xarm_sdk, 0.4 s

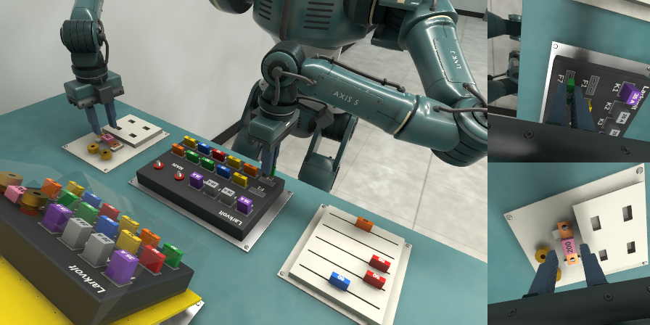R 444 -307 855, 0 0 -100, -100 9 0, 32. L 367 105 883, 0 0 -100, 100 0 0, 8. Base. Camera 815 303 1265, -68 -39 -61, -54 84 7
right.set_servo_cartesian([443.7, -306.5, 854.7, 179.9, 0.3, -95.3])
right.set_gripper_position(247)
left.set_servo_cartesian([367.1, 105.0, 882.8, 179.9, 0.0, 89.8])
left.set_gripper_position(60)
base.move(0.0, 0.0, 0.0)

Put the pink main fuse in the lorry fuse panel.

right.set_servo_cartesian([444.5, -306.0, 843.6, 180.0, 0.2, -95.7])
left.set_servo_cartesian([367.1, 105.7, 882.9, 179.9, 0.0, 89.8])
left.set_gripper_position(0)
